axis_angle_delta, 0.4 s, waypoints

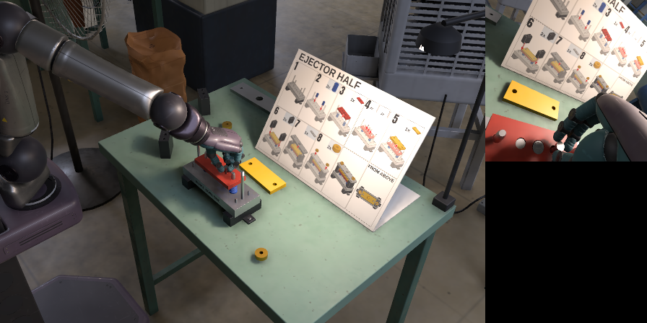R 423 -330 119, 7 -3 -100, 95 -32 7, 6, tips 15 34 125, 24 57 126, 6 52 125, -10 42 59, -22 41 54. Base. Camera -164 -1069 918, 50 58 -64, 76 -65 0

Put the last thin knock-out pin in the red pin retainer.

position: 7.9 0.5 1.2; rotation: 0.07 0.20 0.98 8.7; gripper: 6.4; thumb: 0.0 -3.1 -0.1; index: -0.1 3.0 0.0; middle: 0.0 3.5 0.0; ring: 0.0 0.0 0.2; little: 0.0 -0.2 0.3
base: 0.0 0.0 0.0
